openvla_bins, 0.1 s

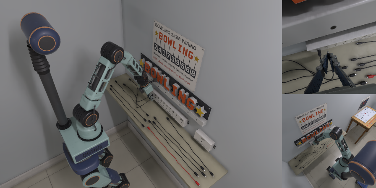R 74 30 1578, 29 55 79, 57 57 -60, 11. Base. Camera 1205, 1 -73 -68

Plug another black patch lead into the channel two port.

130 128 129 128 128 128 0 128 128 128
